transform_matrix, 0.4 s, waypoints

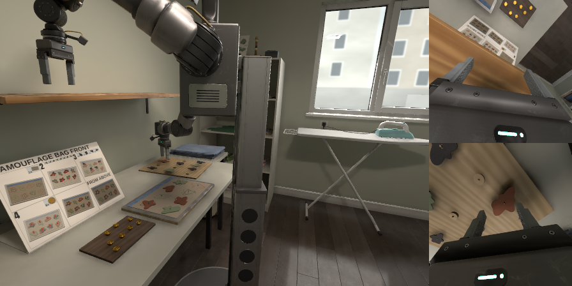R 381 -640 58, 0 1 -100, 64 -77 -1, 66. L 551 99 539, 0 0 -100, 0 100 0, 110. Base. Camera 14 881 524, 1 -97 -23, -100 -2 2
right matrix: 0.768 0.641 -0.002 0.381 0.641 -0.768 0.007 -0.640 0.003 -0.007 -1.000 0.058; gripper: 0.066
left matrix: -1.000 0.000 0.000 0.551 0.000 1.000 0.000 0.099 0.000 0.000 -1.000 0.539; gripper: 0.110
base: 0.000 0.000 0.000

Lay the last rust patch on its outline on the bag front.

right matrix: 0.768 0.641 0.001 0.386 0.641 -0.768 0.000 -0.645 0.001 0.001 -1.000 0.058
left matrix: -1.000 -0.001 -0.001 0.550 -0.001 1.000 0.001 0.099 0.001 0.001 -1.000 0.540
